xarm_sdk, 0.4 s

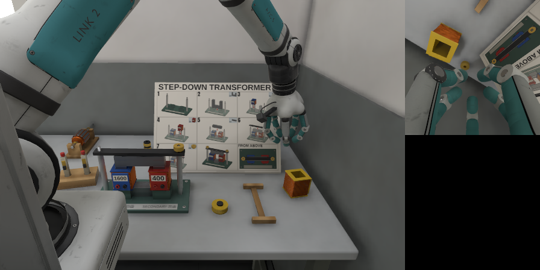R 511 -482 151, 13 -21 -97, 96 -23 18, 34, tips 0 -25 146, 24 -8 147, 15 20 146, -15 20 147, -23 -8 146. Base. Camera -178 -231 486, 90 -1 -43, 0 -100 1
arm.set_servo_cartesian([510.7, -481.9, 151.2, 169.6, 10.0, 74.8])
arm.set_gripper_position(181)
arm.move_thumb(0.0, -25.1, 146.3)
arm.move_index(23.9, -8.0, 146.6)
arm.move_middle(14.8, 19.9, 146.1)
arm.move_ring(-14.6, 19.9, 146.7)
arm.move_little(-23.4, -7.6, 146.5)
base.move(0.0, 0.0, 0.0)

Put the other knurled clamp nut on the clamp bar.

arm.set_servo_cartesian([524.7, -531.1, 100.3, 183.7, 4.1, 92.9])
arm.set_gripper_position(183)
arm.move_thumb(0.0, -25.2, 146.3)
arm.move_index(24.2, -8.1, 146.1)
arm.move_middle(15.0, 20.1, 146.2)
arm.move_ring(-15.0, 20.6, 146.1)
arm.move_little(-23.4, -7.4, 146.2)
